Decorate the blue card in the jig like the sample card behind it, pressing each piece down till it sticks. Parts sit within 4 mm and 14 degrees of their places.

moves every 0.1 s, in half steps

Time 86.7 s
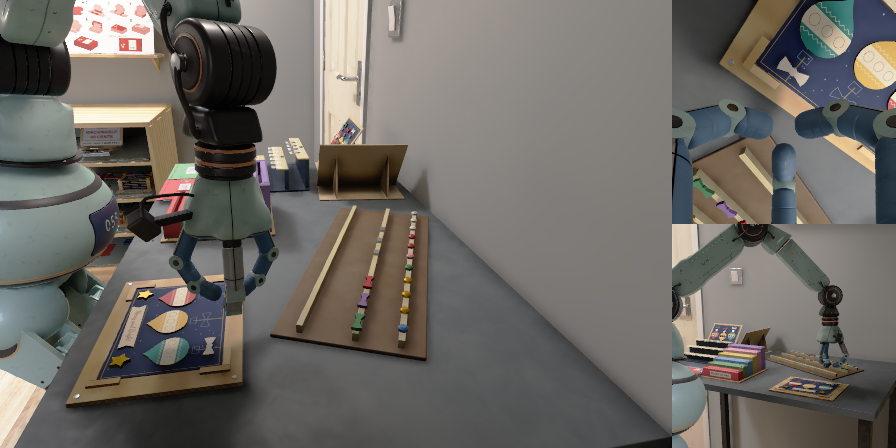C524 R469567350495600495465503594019t500483632i515508632m485509632e426449400

R575504552503474498500
R577508556503474498500
R578508557503474498500
R581504558505472497500
R580500556505472497500
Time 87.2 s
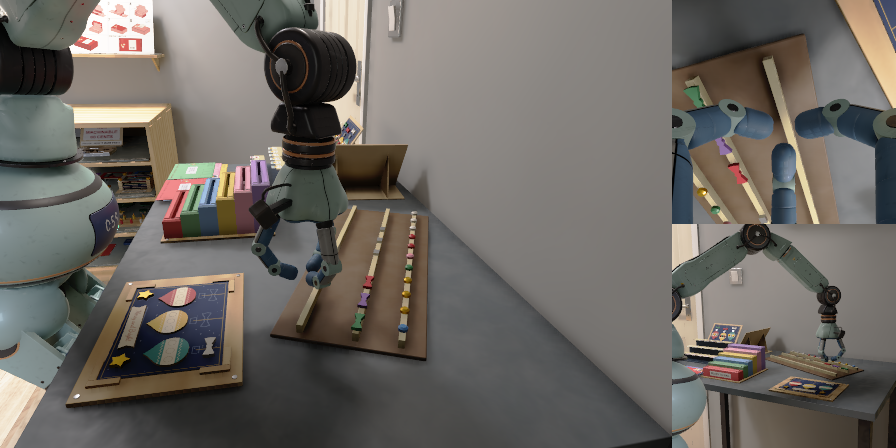C524 R491568365497600498443500582019t500483632i515508632m485509632e435455406

R579498554502474496500
R572500552502476496500
R561500545502480496500
R547500534503484498500
R533498522502490499500
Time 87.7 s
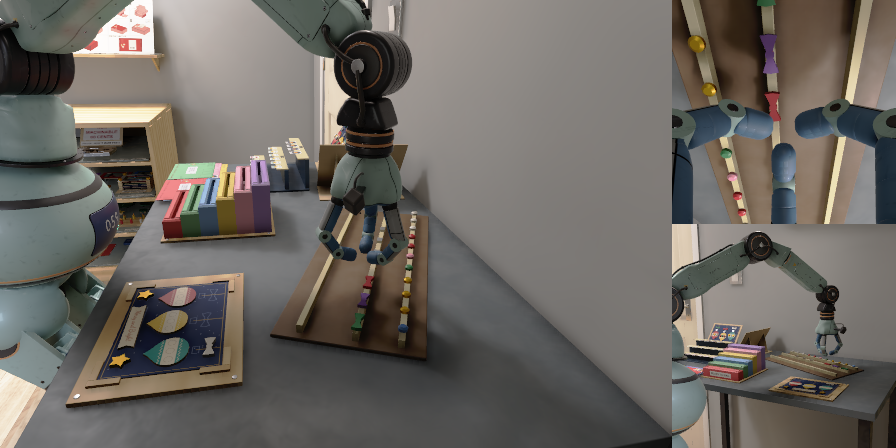C524 R509568377499600500427500569019t500483632i515508632m485509632e442463411

R516500511
hold
R500500500
hold
R500502500500498500500t500497500i503502500m498502500
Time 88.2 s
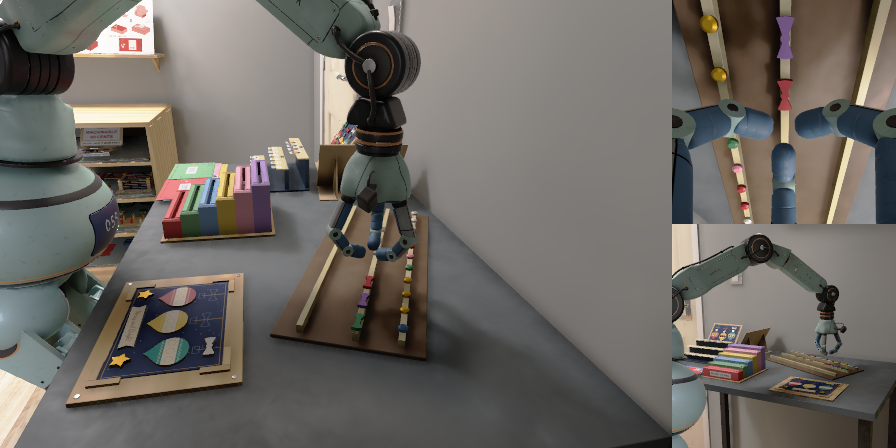C524 R511568379500600500426500567019t500483632i515508632m485509632e443464412

R500520500
R498542501
R498546501
R500536500m499500500
R500522500
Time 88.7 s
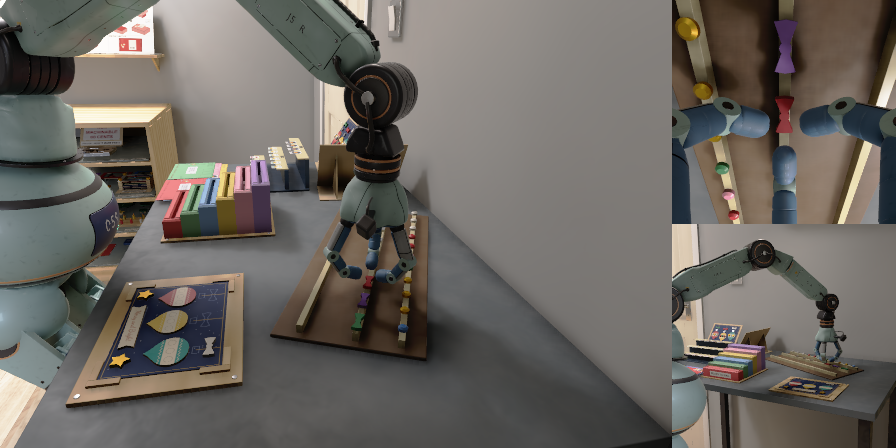C524 R511577379499600500425500567025t500480632i518510632m482510633e445468411

R500516500
R500510500
R500508500
R500506500
hold
hold
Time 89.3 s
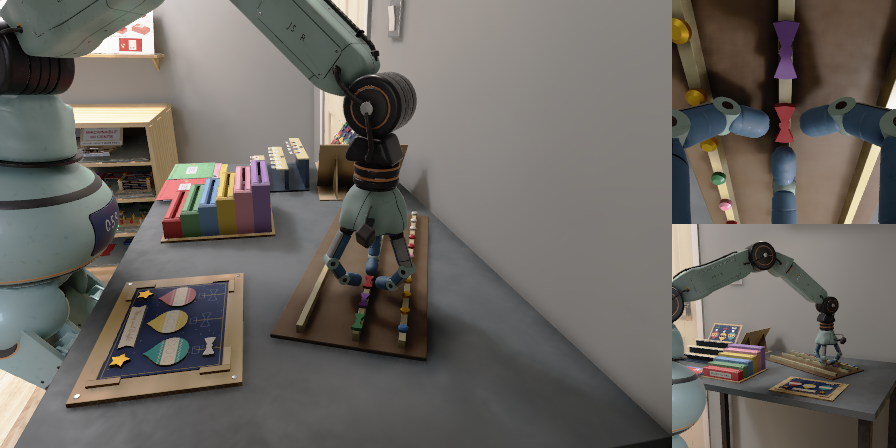C524 R511579379500600500425500567025t500480632i518510632m483510632e445470411

R499498503t500505500i496498500m503498501
R499496506
R499496506i496498500m504498500
Rt500504500i496498500m505497500
Rt500499500i496498500
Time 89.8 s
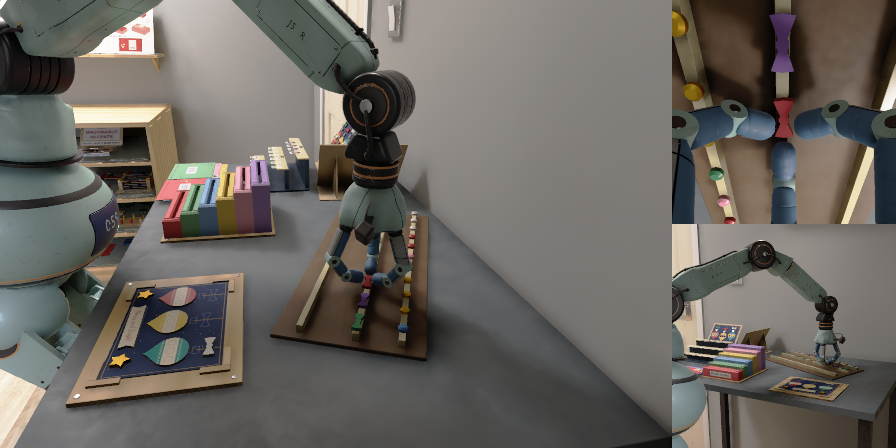C524 R510578380500600500425500567015t500485632i514508632m486508633e445469411

Ri496498500m504498500
Rt500500499i499499499m501500499
Rt500504498i498498497m503499497
hold
R500496500i497497498
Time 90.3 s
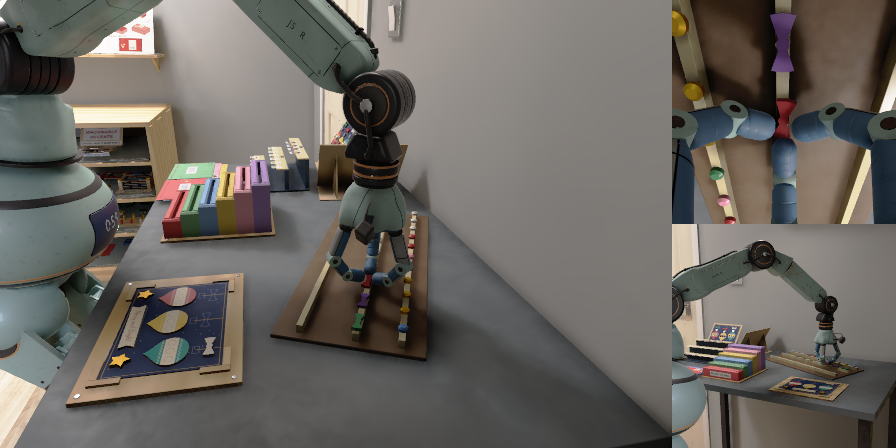C524 R511578380500600500425500567012t500484632i512508632m490506631e445469411

R500490500t500503499
R500480500
R500472500500502500500t500502499i498497498m500499500
R492470495500518500500
R482468490500538500500
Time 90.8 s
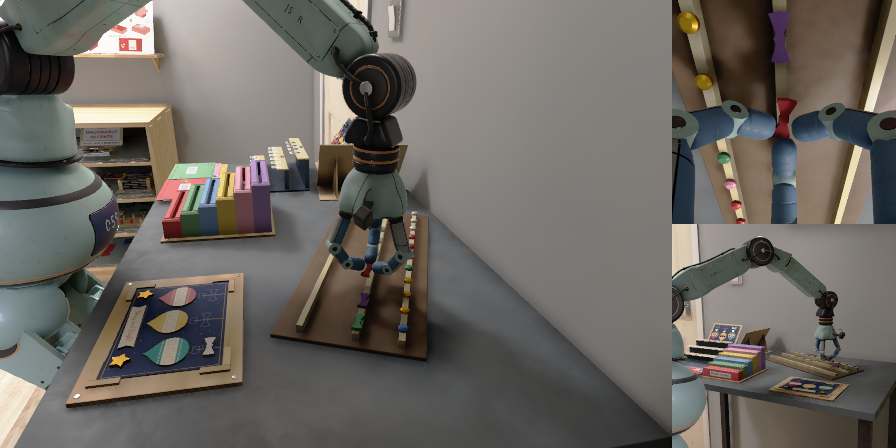C524 R510573380500600500427500568011t500485633i512508632m491506631e443466412

R470466486500558500500m501500500
R461468482500570500500
R454474479500574500500t500503498
R451482479500574500500
R450492477501574502500m501499499
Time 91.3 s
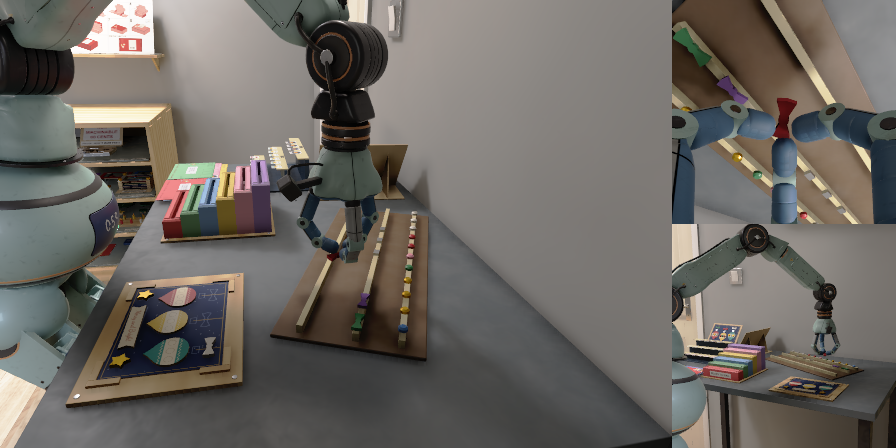C524 R499565375500600500484500599011t500485633i512508632m491506631e436455411

R449500475501576502500
R446504475500576500500
R447504476498574501500
R445504476499576503500
R447504476500574500500
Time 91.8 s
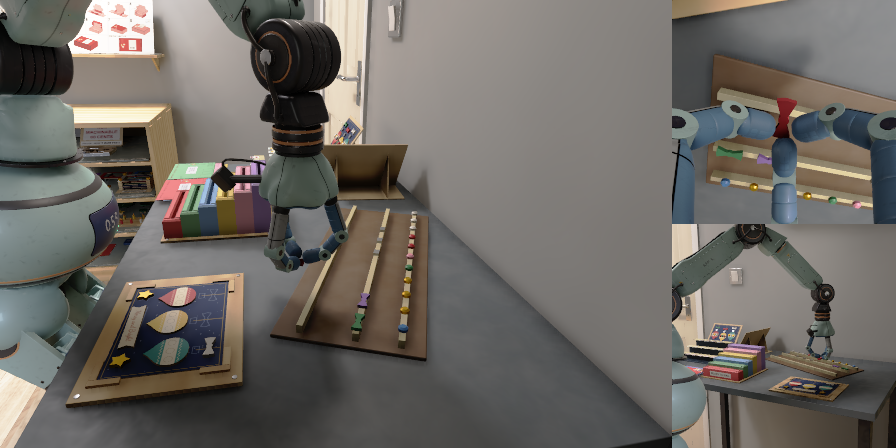C524 R485566368500600500552500585011t500484633i512508632m491506631e430449408

R447506476500576500500
R446508475500576500500
R446510475500576500500
R447512476500574500500
R447514476501576502500m502500499
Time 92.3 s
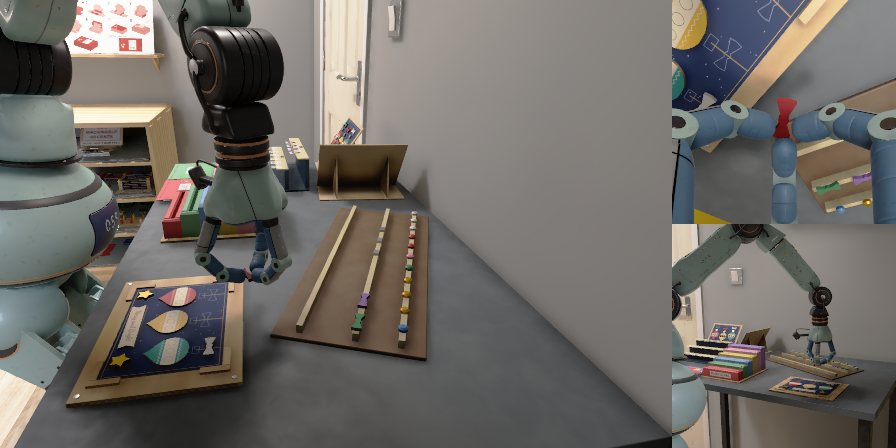C524 R470568362500600500595500530011t500484633i512508632m491506631e425445404

R450514477501574502500
R457514480498566501500
R463514483498556501500
R471512487500544500500
R480508491500528500500i499497499
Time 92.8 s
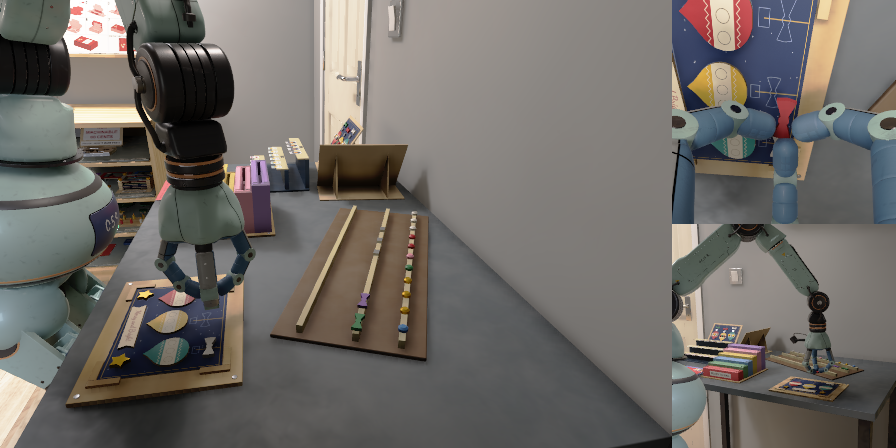C524 R459572357500600500596500474011t500485633i512508632m491506631e422445401

R490502495500514500500m500500499
hold
hold
Rm499499501
R500504500
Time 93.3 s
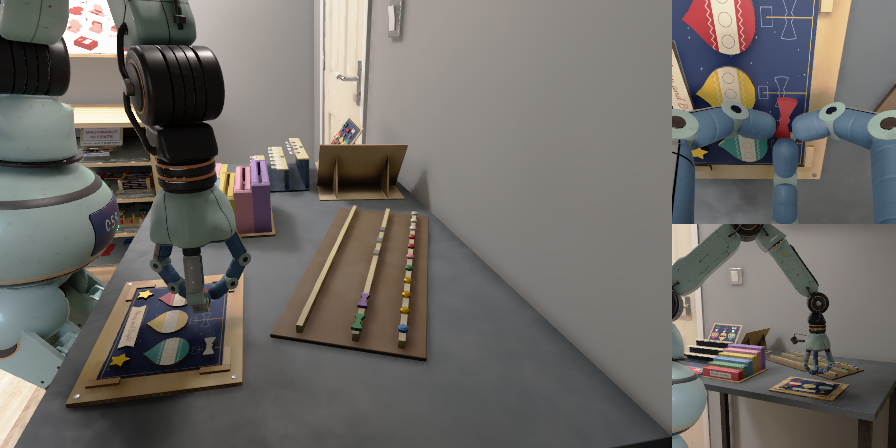C524 R458572356500600500595500468011t500485633i512508633m491506630e421445400

R501518502500494500500
R499532503500490500500
R501534502500490500500
R501528502500494500500
R500520500i498497498m501500499
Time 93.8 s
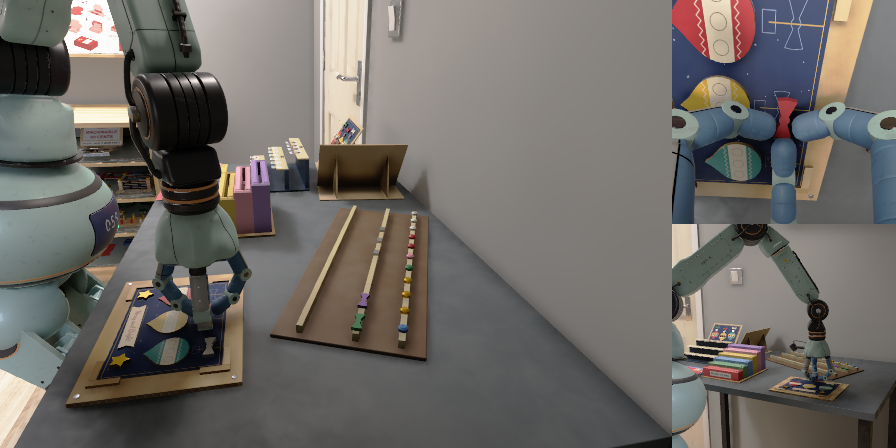C524 R458578356500600500596500474011t500485633i512508633m490505631e424448398

R498514501500498500500
R500510500
R500506500
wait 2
Rt500501499i499499499
Rt500499500i500499500
Rt500498500i502501500m498501500
Rt500497500
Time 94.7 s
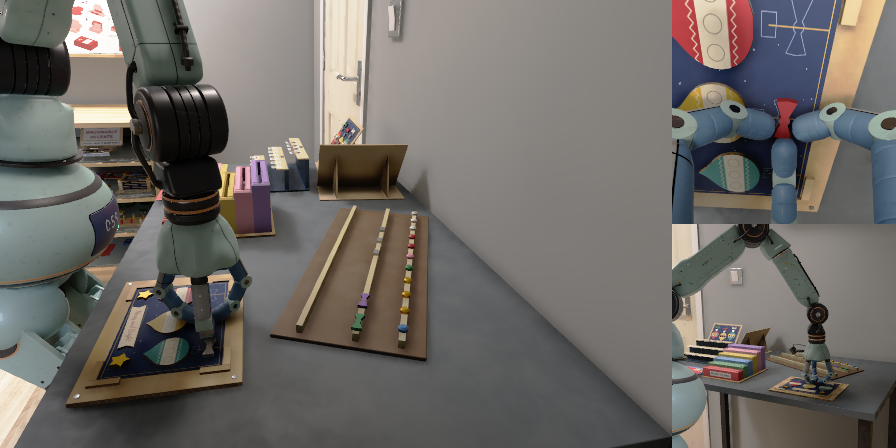C524 R458581357500600500597500475013t500484632i512509632m490506630e425450397

Rt500498500
Rt500499500
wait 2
Rt500500501
hold
R500496500
R500488500
R493484500497500502500i501500500m498501501
R480488498493500507500m497502501
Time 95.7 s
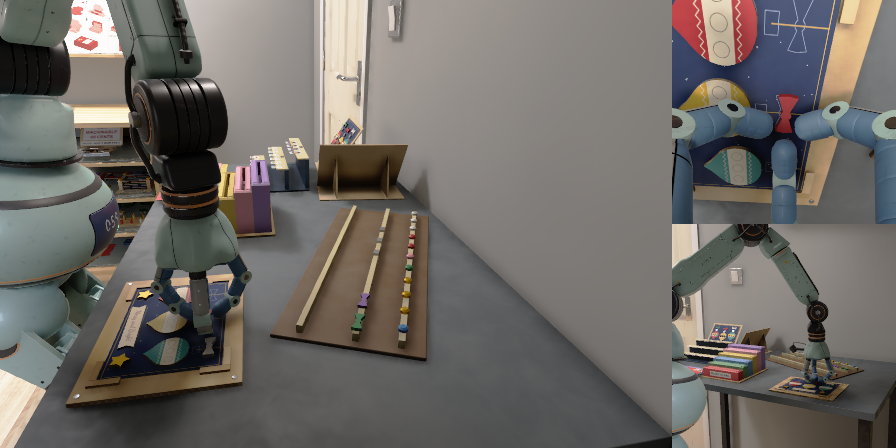C524 R457579356499600499597500475015t500483633i514509632m489507631e424448398

R479496497492500510500m497502502
R489502497493500507500m497501501
R497508499494500506500i501499500m498501501
R500514500
R501514502
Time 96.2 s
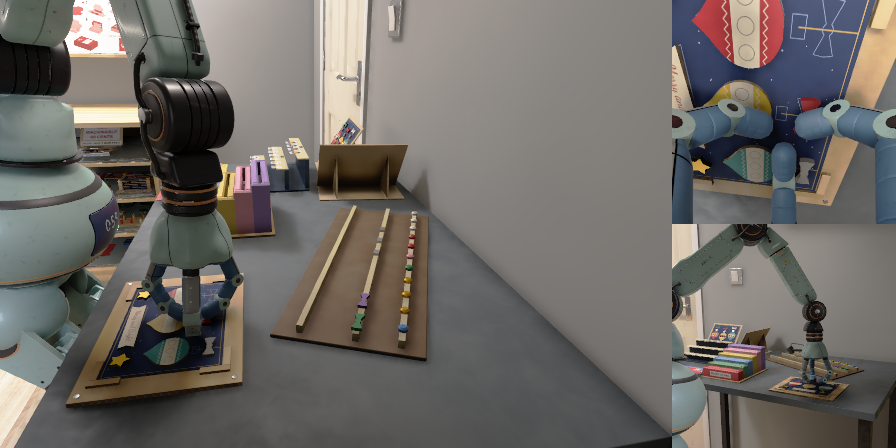C524 R454580356493600493597505475018t500483633i515509632m485508632e425448399

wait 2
Ri502501503
Ri503502504
R497502499
R497496499i503502505
R500488500i504502505
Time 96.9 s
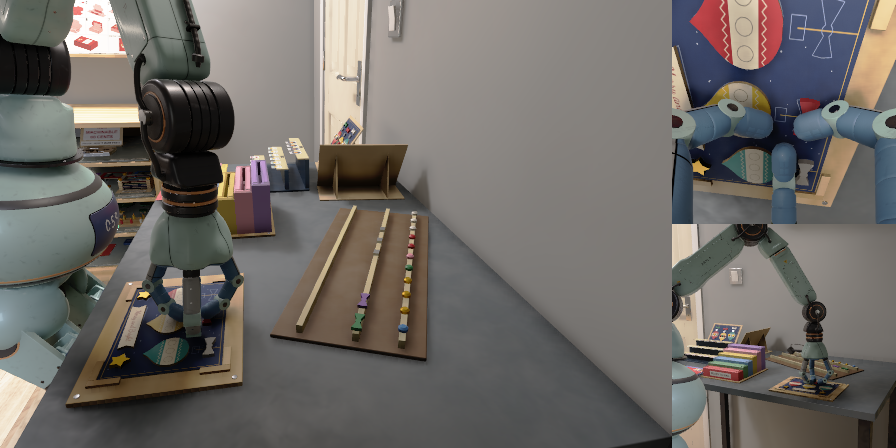C524 R454580356494600493597505475018t500483633i514509632m485509632e425448399

R500478500
R509466499500504500500i501500500
R522458498501508497500i499499498
R537456498501512497500i498499497
R546462497502516496500
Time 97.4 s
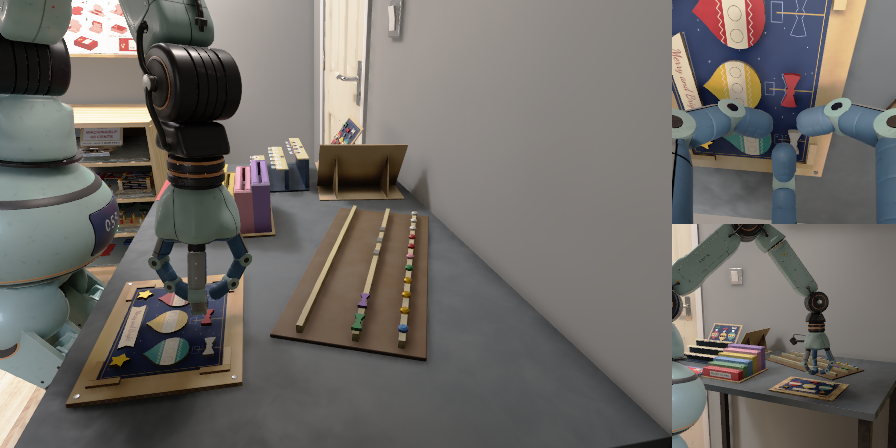C524 R458571356494600494595503469019t500483633i516509634m485509632e423445402

R559474496502518496500
R574490494502520496500
R586502494502522496500
R590506493502522496500
R595502493502524496500
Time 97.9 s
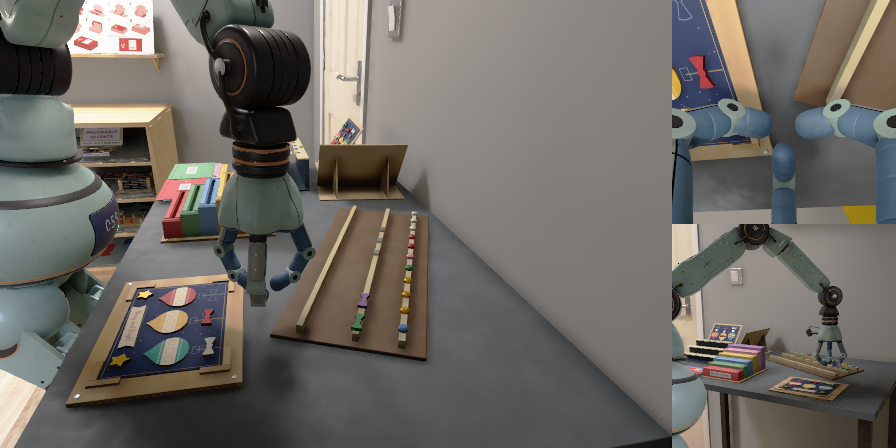C524 R479568354496600497588502452019t500483633i515509632m485509632e430453401

R595500493502524496500
R590500493501522494500
R579500495501520494500
R563498496502516496500
R545498496501512497500
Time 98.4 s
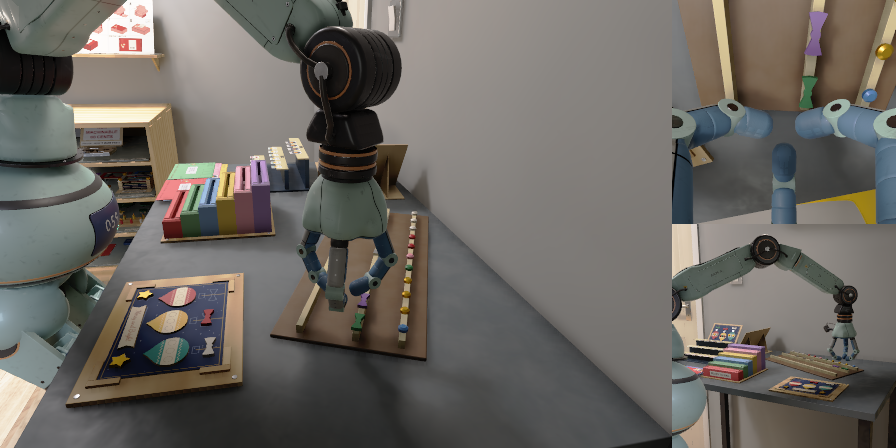C524 R500568352499600499577500436019t500483633i515509632m485509632e439468398

R527500497501506497500
hold
hold
hold
R500520500t500497499i503501500m497502500
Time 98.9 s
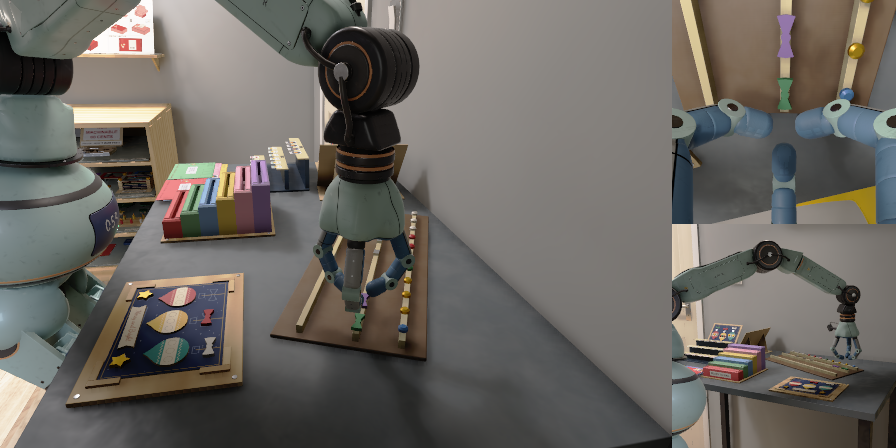C524 R505568352500600500575500433019t500483633i515509632m485509632e440471398

R500540500
R500542500t500497500
R500532500i501501500
R500522500
R500516500
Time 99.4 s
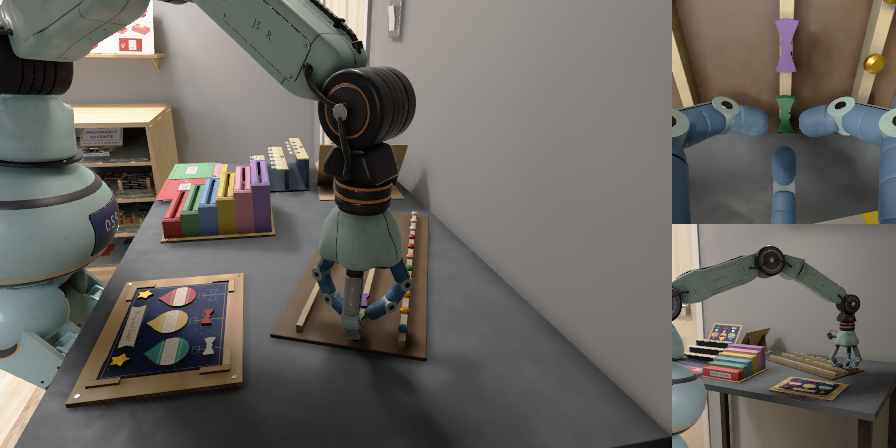C524 R505576352500600500575500434025t500479633i518510632m482511632e441476397

R500510500
R500508500
hold
hold
hold
R501500497t500506500i496498500m504498500
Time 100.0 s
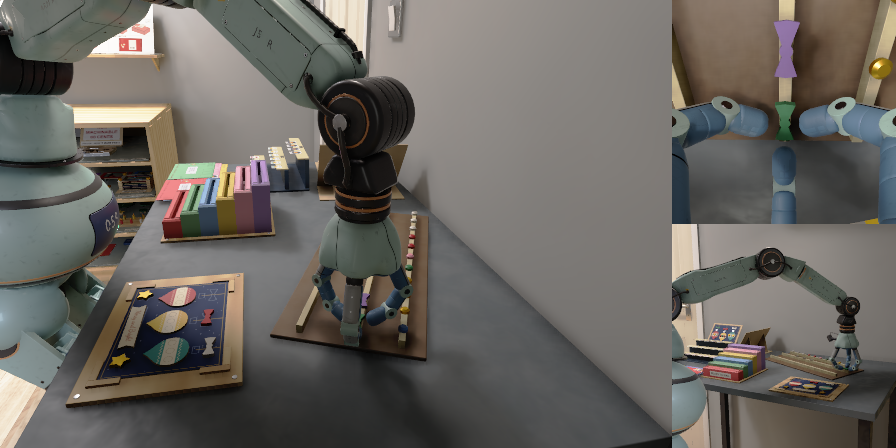C524 R505578352500600500575500434026t500479633i518510632m482511632e442476397

R500500493
Ri496498500m504498500
Rt500504500i496497500m504497500
Rt500499500i496497500m504497500
Ri496497500m504497500
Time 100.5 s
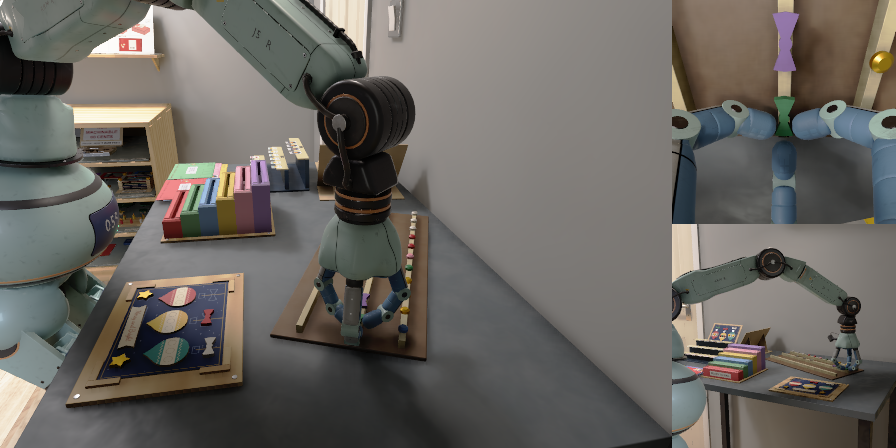C524 R505578351500600500575500434014t500485633i513508633m488507632e442477396

Ri500500499m504498500
Rt500503499i497498498m501499499
Rt500504498i497498497m501500498
R500496500
R500490500
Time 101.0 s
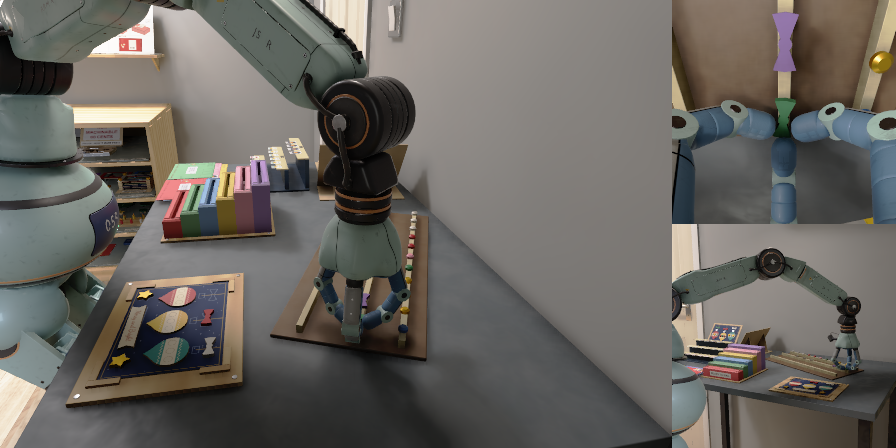C524 R505578351500600500575500434011t500485633i511508633m491506631e442477396

R500480500
R498472501500504500500i498496498
R492468505500520500500
R482468509500538500500
R472468513500556500500
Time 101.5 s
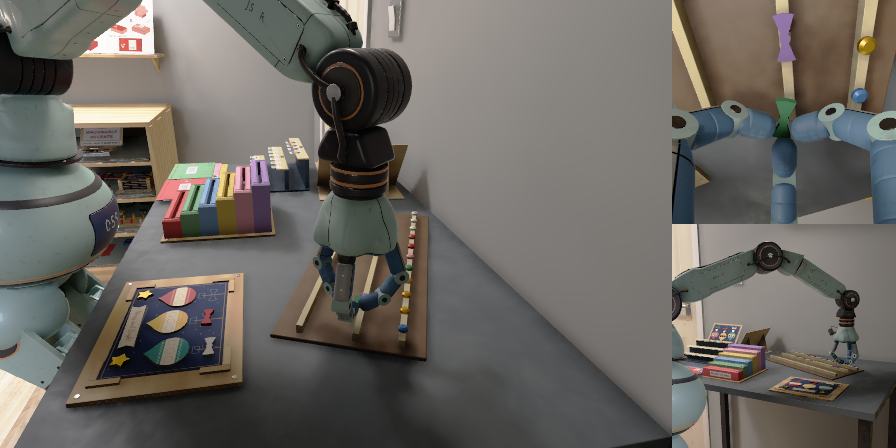C524 R503572352500600500568500426011t500485633i511508633m491506631e440470398

R464468518500570500500
R459474521501574502500
R454484521501574502500
R453494522500576500500
R451498524500574500500
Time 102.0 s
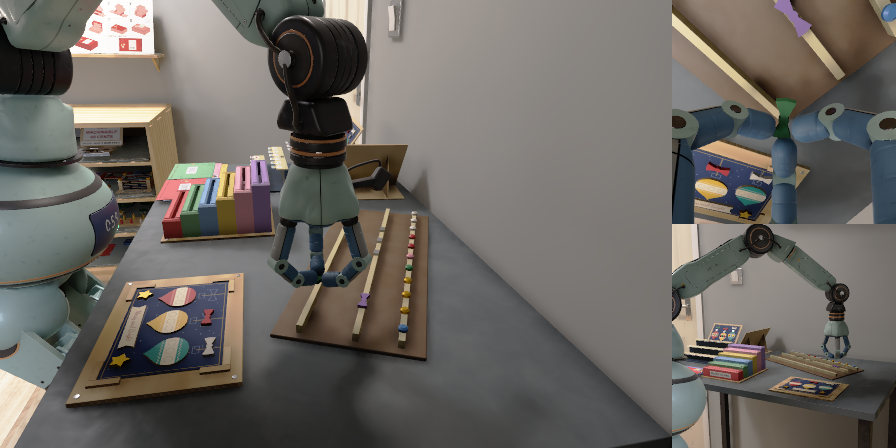C524 R493565357500600500509500400011t500485633i511508633m491506631e433456402

R448502523501576502500t500504498i498495498m501499500
R448504523501576502500
R449504525498576501500
R449504525498574501500
R449506525501574502500
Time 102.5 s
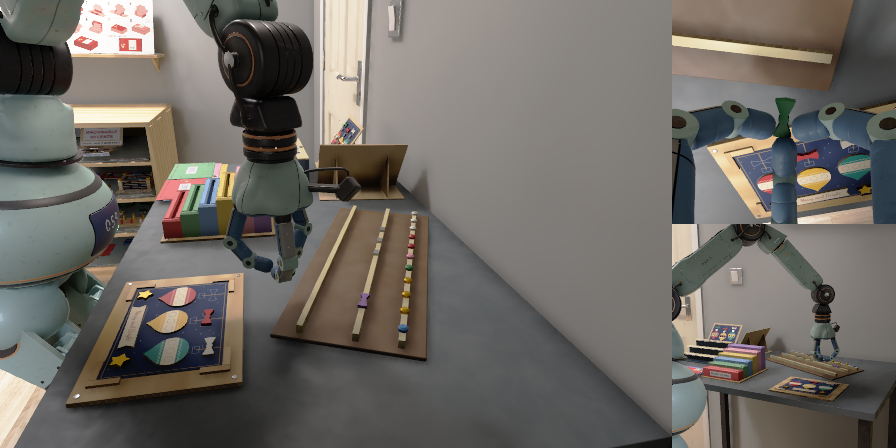C524 R479566364500600499442499419011t500485633i512508633m491506631e427447406

R451508524501576502500
R451508524500576500500
R451510524500574500500
R451512524500576500500
R453516522500574500500
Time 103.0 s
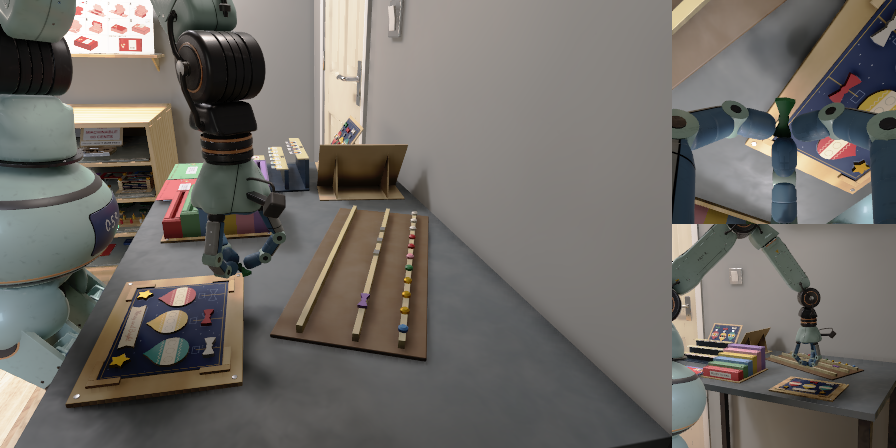C524 R464569371500600500401500483011t500485633i512508633m491506631e423441409

R458514519500566500500
R463512516501558502500
R472510513501544502500
R482508509500528500500
R492504505500514500500t500503498i498495498m501501499
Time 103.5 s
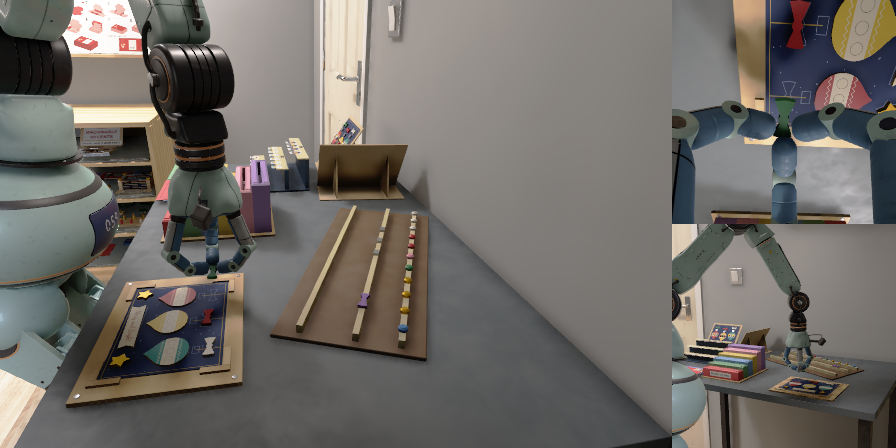C524 R455572375500600500405500530011t500485633i512508633m491505631e420439410

hold
hold
Rm499499500
R500502500i497496497
R498518501
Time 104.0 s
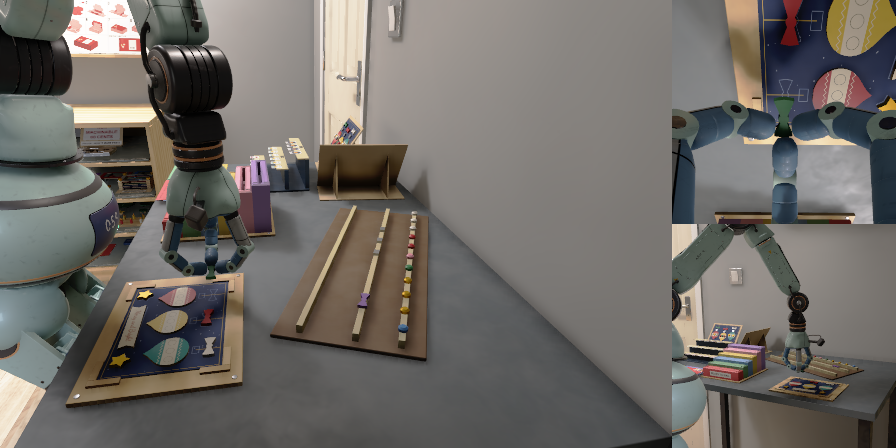C524 R455572375500600500405500532011t500485633i512508633m491506630e420439410

R499532503498498501500
R499534503
R501530502500498500500
R500522500
R500514500
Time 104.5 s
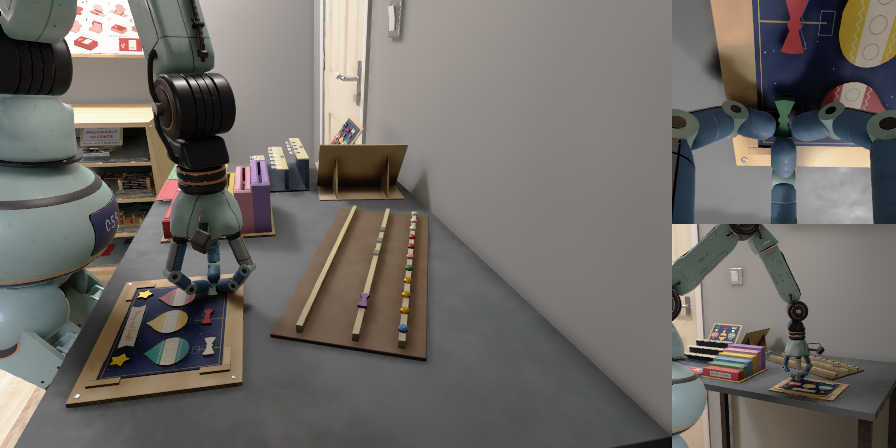C524 R455580376499600500405500530011t500485633i512508633m491505630e424443408

R500508500
R501506502
hold
hold
R500500500
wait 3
Rt500502499i498496498
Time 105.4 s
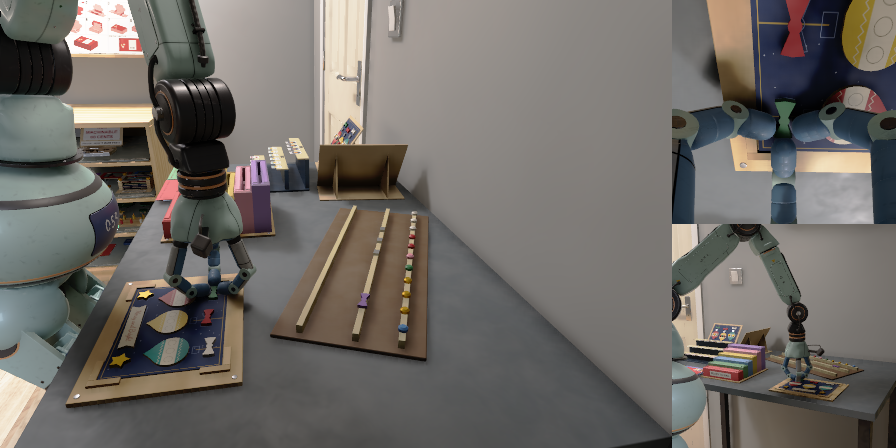C524 R455581376500600499405500531011t500485633i512508633m491505630e425444407

Rt500501499i499498499
Rt500499500i501500500
Rt500497500i503502500m497502500
hold
Rm498501500
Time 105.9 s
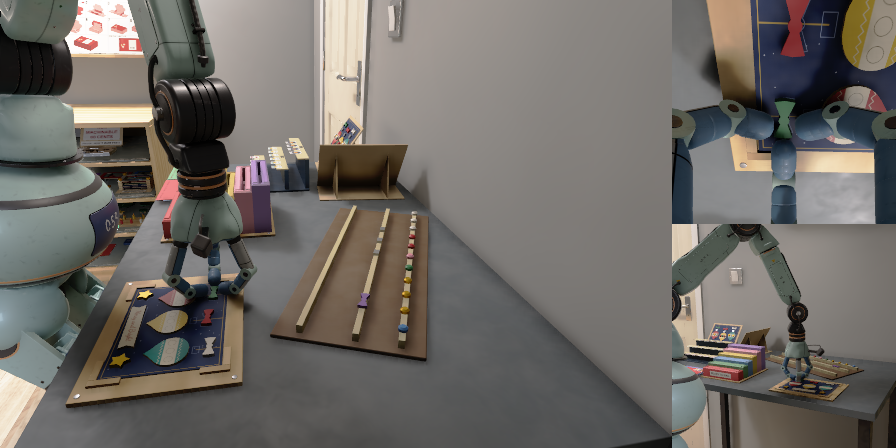C524 R455581376500600499405500531015t500483632i514509633m489506630e425444407

hold
R500502500
Rt500498501
R500500500
R500498500
R500492500t500498501
R500486500t500498501
R491486496500500504500t500500501m498501501
R479490489504500510500t500501500i500499500
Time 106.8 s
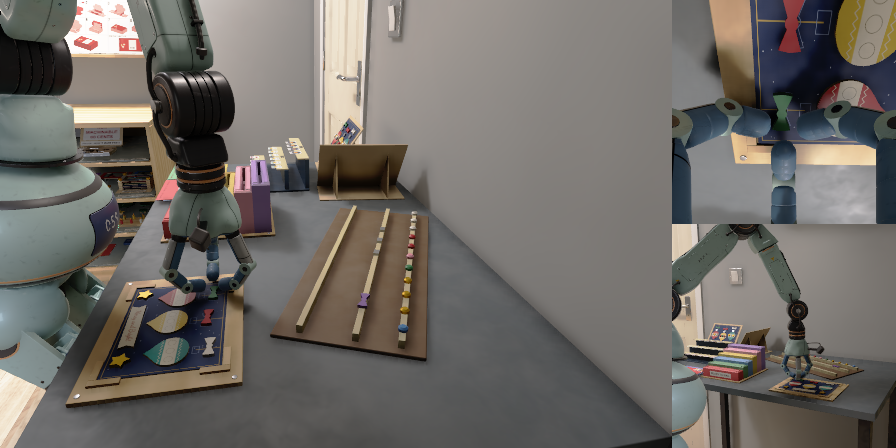C524 R454579376498600500405499531018t500481633i515510633m488507631e424442408

R482498490505500511500m497502502
R492506495502500511500t500501499
R500512500501500506500
R500514500
R500510500
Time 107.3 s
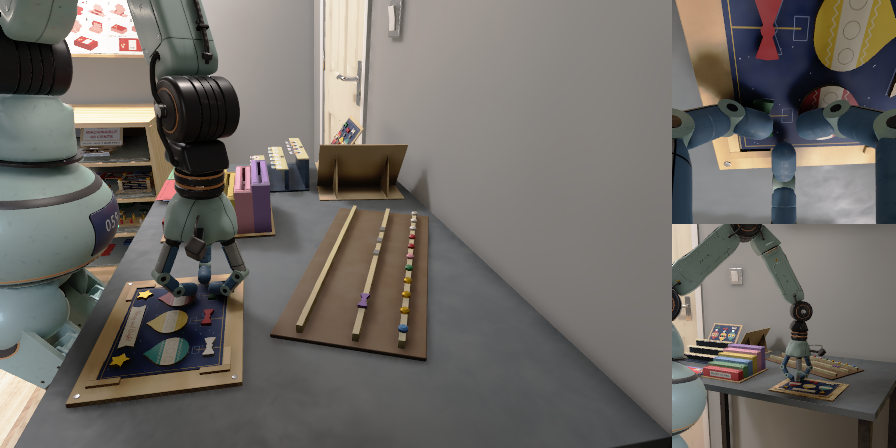C524 R452580374492600502405491530018t500483631i515509633m485508632e425445406

hold
R498506501t500499502
Rt500499503
Rt500498503
R498500501t500498504
R498494501t500497504
R498484501
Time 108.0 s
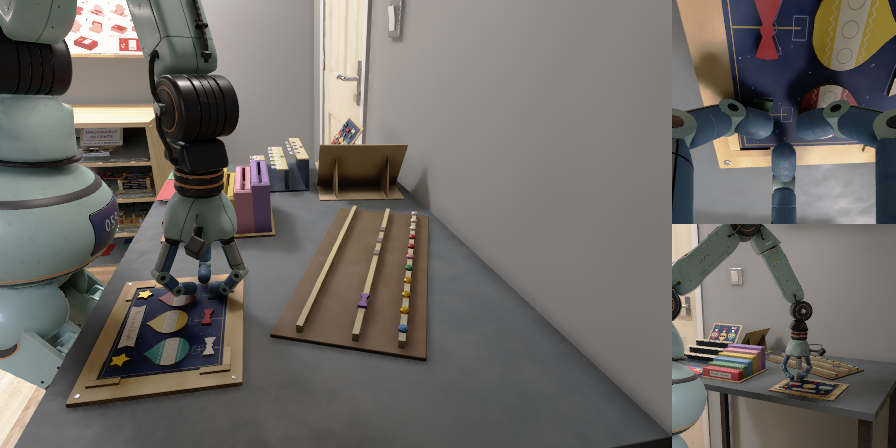C524 R451579375492600502405491530019t500482634i515509633m485508632e425444406

R500474500
R512462504500492500500t500500499
R528454511502482499500t500501498
R547452518501472497500
R561454526502464496500
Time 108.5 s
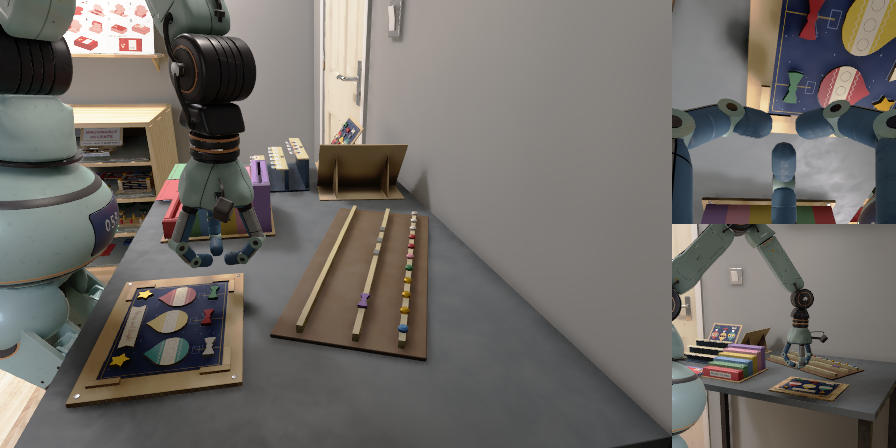C524 R457569377492600502402492519019t500482633i515509633m485508632e422439411

R574470532502458496500
R582490533502456496500
R592506537502454496500
R595512539502454496500
R596512541501452494500
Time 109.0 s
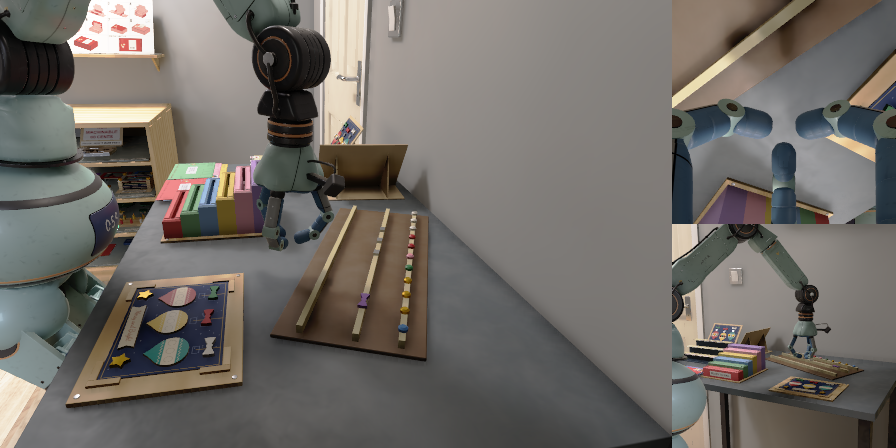C524 R480567386495600501403495477019t500482633i515509633m485508632e430444417

R595508539501452494500
R598504540501452494500
R598502540501452494500
R587500538501458494500
R577500532500462496500
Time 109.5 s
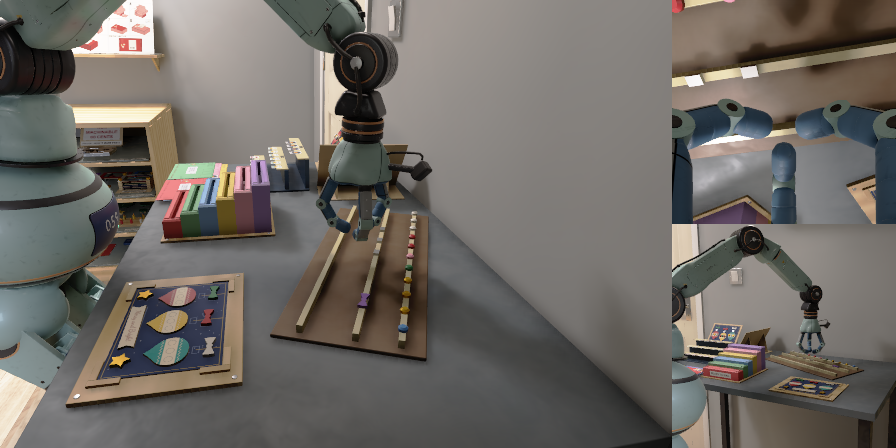C524 R508568397498600500424499435019t500482633i515509633m485508632e440456421

R557500523501472497500
R538500516501480497500
R521500508
R508500502499496498500
hold
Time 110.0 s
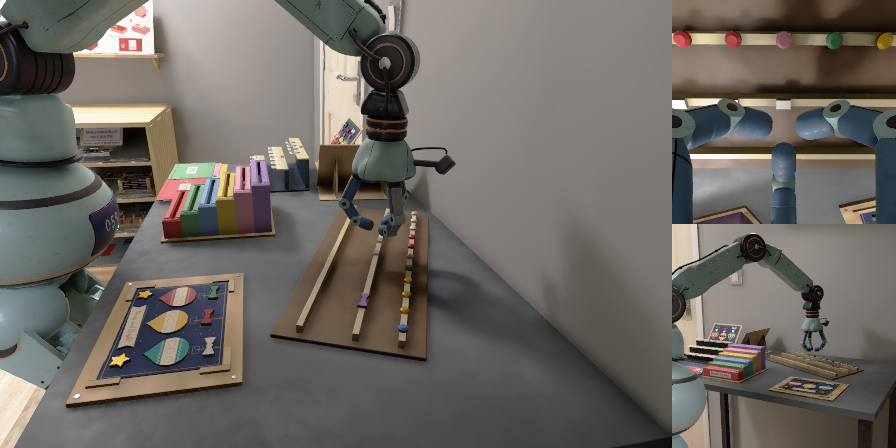C524 R516568400500600499433499425019t500482633i515509633m485508632e445462422

hold
R498520501t500498500i502500500m498501500
R498540501
R500542500t500499500
R500532500
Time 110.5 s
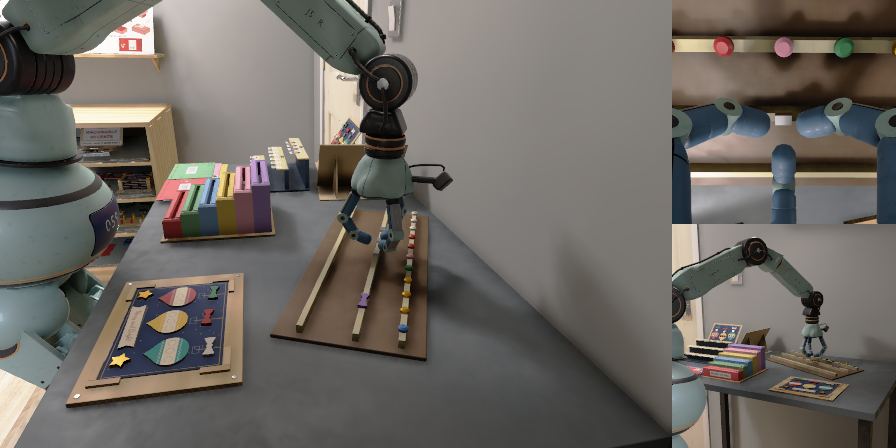C524 R516575400500600499433499426022t500481633i517509633m483509632e446465422

R500522500
R500516500
R500510500
R500508500
R500506500
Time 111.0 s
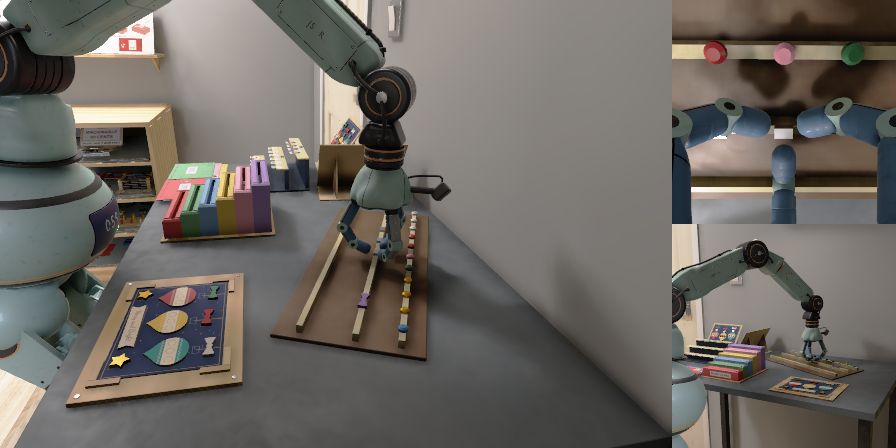C524 R516578400500600499433500426022t500481633i517509633m483509632e447467422

hold
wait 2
Rt500505500i495498500m504498500
hold
Rt500505500m504498500
Rt500504500i496497500m504498500
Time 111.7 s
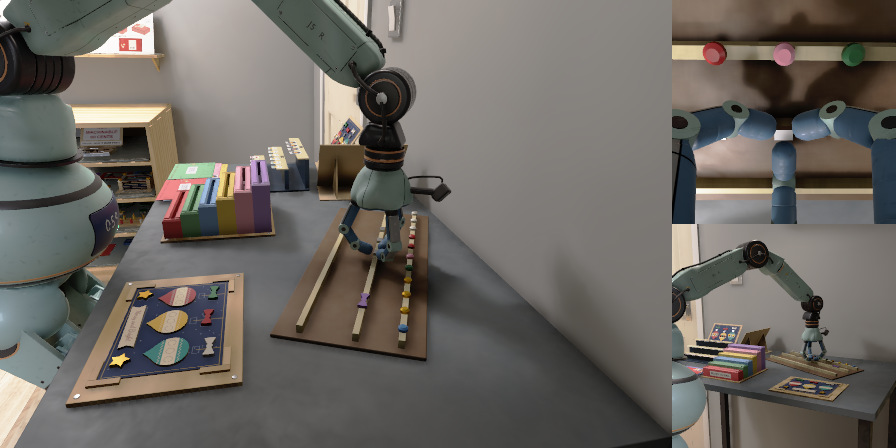C524 R516578400500600499433500426014t500486633i513507633m487508633e447468422

Rt500504500i496497500m504498500
Rt500499500i496497500m504497500
Ri500500499m504497500
Rt500503498i496498497m504498497
Rt500505498i495497496m504498496
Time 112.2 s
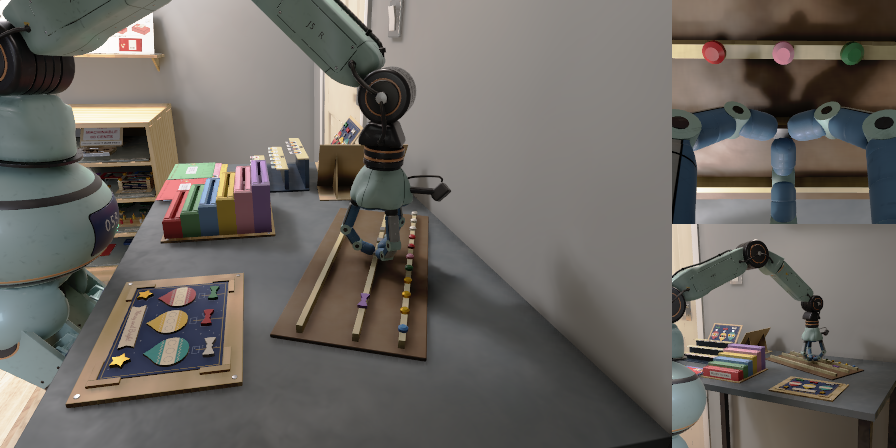C524 R516578400500600499433500426008t500487632i511506633m490505633e447468422

hold
hold
hold
R500496500t500503498i495497497m504497497
R500490500t500504498i494496496m505497497
R500482500t500505497i493496495m506497496
